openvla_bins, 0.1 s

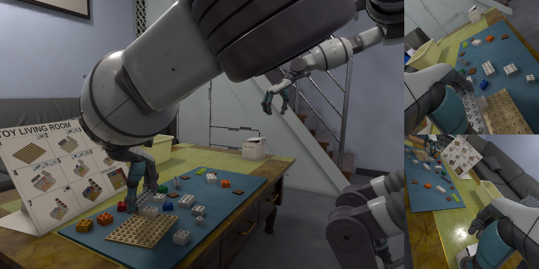R 377 -119 1339, -2 99 16, -98 2 -20, 50, tips 22 23 153, 30 93 155, 6 93 154. L -166 171 717, -1 98 18, -22 17 -96, 91, tips 21 0 154, 34 -112 155, 9 -112 155. Camera 369, 1 -99 -16

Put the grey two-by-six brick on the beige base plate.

128 128 128 128 128 128 106 128 128 128 128 128 128 128 128 128 122 131 120 127 130 128 164 129 127 128 128 128 128 128 128 128
